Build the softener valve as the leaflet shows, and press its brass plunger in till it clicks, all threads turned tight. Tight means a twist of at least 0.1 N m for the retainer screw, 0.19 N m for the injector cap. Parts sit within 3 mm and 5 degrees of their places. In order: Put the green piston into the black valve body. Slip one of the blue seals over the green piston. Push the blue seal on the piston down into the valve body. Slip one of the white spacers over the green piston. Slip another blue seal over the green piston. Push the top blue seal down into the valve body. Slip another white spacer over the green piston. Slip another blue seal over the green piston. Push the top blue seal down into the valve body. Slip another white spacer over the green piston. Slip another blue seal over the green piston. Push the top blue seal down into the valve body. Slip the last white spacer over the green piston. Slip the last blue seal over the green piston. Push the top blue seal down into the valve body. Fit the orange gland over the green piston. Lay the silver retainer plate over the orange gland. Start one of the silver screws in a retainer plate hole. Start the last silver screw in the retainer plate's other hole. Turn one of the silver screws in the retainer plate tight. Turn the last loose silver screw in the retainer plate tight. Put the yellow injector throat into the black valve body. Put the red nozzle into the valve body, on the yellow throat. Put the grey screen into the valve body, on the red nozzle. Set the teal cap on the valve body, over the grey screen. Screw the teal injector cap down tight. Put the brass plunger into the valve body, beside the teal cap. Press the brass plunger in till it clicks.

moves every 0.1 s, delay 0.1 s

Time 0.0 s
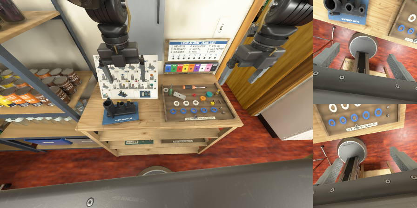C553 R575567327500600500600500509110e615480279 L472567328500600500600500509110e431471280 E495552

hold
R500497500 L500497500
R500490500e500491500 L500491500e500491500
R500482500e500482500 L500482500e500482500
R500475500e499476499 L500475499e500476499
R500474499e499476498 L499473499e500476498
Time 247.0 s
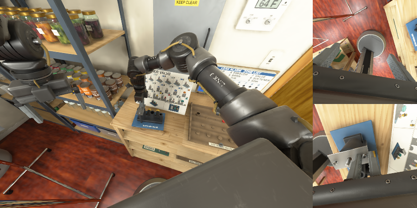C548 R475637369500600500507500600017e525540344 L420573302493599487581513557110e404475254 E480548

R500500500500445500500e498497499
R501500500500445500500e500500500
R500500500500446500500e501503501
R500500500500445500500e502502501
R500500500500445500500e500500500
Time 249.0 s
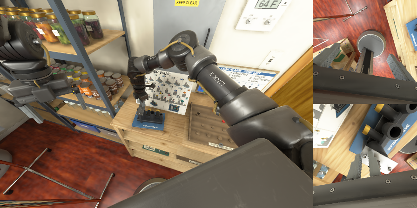C548 R475637369500600500565500424017e524538344 L420573302493599487581513557110e404475254 E480548

R500499500500457500500
R500500499500478500500
hold
hold
R501500501500500500483
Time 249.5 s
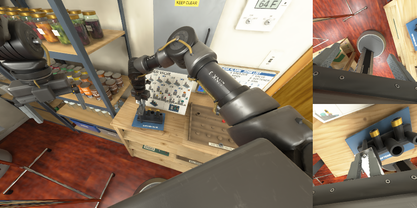C548 R475637369500600500593500464017e523535343 L420573302493599487581513557110e404475254 E480548

hold
hold
hold
R500499500500513500500
R500500500500535500500
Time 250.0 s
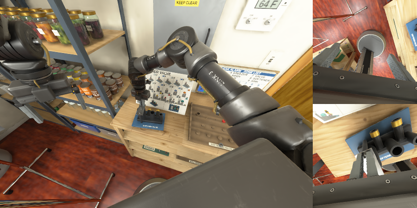C548 R475637369500600500593500462009e523535342 L420573302493599487581513557110e404475254 E480548

R500500500500552500500
R500500500500557500500
R500499500500558500500
R500499500500558501500
R500499500500558501500
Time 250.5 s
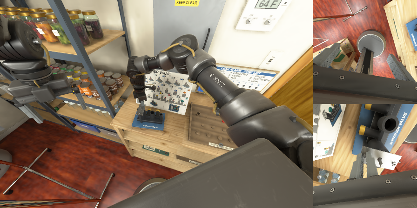C548 R475637369500600500525500403009e525541344 L420573302493599487581513557110e404475254 E480548

R500499500500558500500
R500499500500559500500e501508501
R500499500500559500500
R500499500501559500500e500500500
R500499500500558500500e500498500
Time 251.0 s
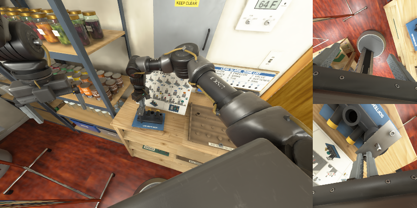C548 R475637369500600500428500430009e527547346 L420574302493599487581513557110e404475255 E480548

R500499500500558500500e500499500
R500499500500559500500e500499500
R500499500500558500500e500498500
R500499500500558500500e500499500
R500499500500558500500e500499500
